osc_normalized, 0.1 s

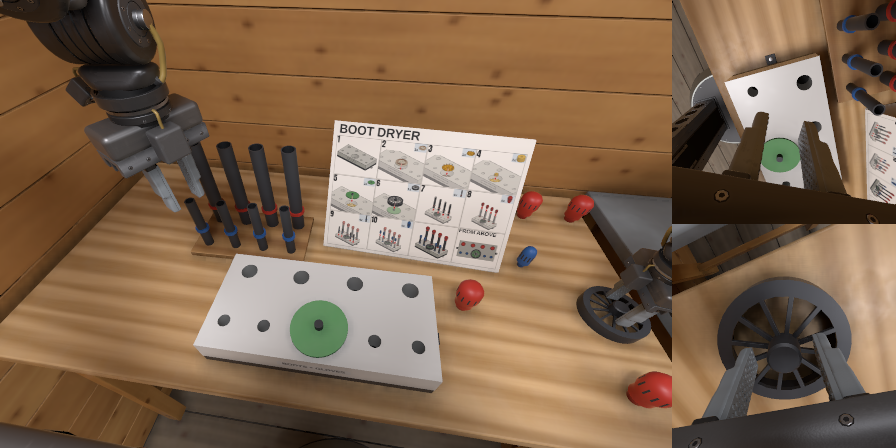R 489 -515 38, 0 0 -100, -99 15 0, 50. L 411 270 307, 0 0 -100, 88 -47 0, 28. Base. Camera 129 12 579, 68 10 -73, 14 -99 0

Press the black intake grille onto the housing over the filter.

[0.000, 0.001, -0.006, 0.000, 0.000, 0.000, 0.81, 0.000, 0.000, 0.000, 0.000, 0.000, 0.000, 0.48, 0.000, 0.000, 0.000]
